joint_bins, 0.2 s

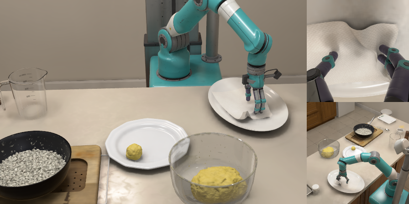R joints -36 35 82 -21 74 0, 424 261 29, 0 1 -100, 97 25 0, 69, tips 0 -42 122, 10 42 123, -10 41 123. Torso joints 518. Camera 1841 -39 916, -85 -2 -52, -1 100 -3

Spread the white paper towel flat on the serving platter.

128 129 130 129 125 129 168 128 128 128 128 128 128 128 128 128 128
